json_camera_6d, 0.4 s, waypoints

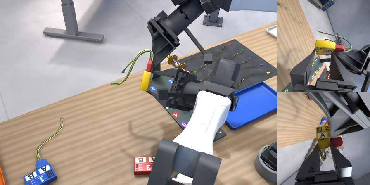R 44 -77 807, -74 67 6, -3 6 -100, 34. L 37 -26 775, -68 -22 70, 26 -96 -5, 49. Camera 757, -1 -72 -70
{"right": {"position": [0.044, -0.077, 0.807], "rotation": [0.673, 0.739, 0.022, -0.033, 0.060, -0.998], "gripper": 0.034}, "left": {"position": [0.037, -0.026, 0.775], "rotation": [-0.681, -0.149, -0.717, 0.259, -0.965, -0.045], "gripper": 0.049}}

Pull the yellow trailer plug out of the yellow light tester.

{"right": {"position": [0.042, -0.078, 0.806], "rotation": [0.670, 0.741, 0.026, -0.030, 0.061, -0.998], "gripper": 0.024}, "left": {"position": [0.035, -0.026, 0.774], "rotation": [-0.678, -0.152, -0.719, 0.263, -0.964, -0.045], "gripper": 0.039}}
